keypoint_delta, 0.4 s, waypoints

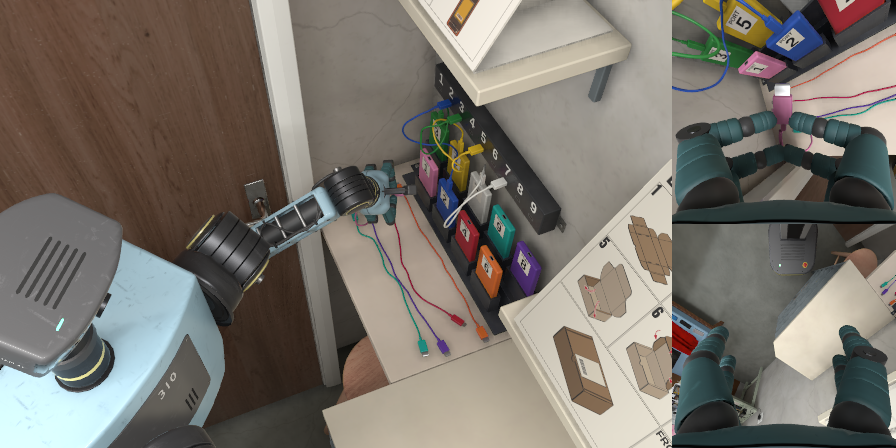R -129 675 121, 0 100 0, 49 0 87, 112, tips 19 -66 131, 19 66 131, -19 66 131, -19 -66 131. L 37 1041 851, 32 75 58, 0 61 -79, 9, tips 19 11 108, 19 -14 109, -19 -5 107, -19 5 107. Base. Camera 1240, -5 80 60, 100 6 0

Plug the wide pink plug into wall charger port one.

R501500501499500500499500500 L481381628500492511479511495t500488491i500521482m500515485r500486486 B500500500
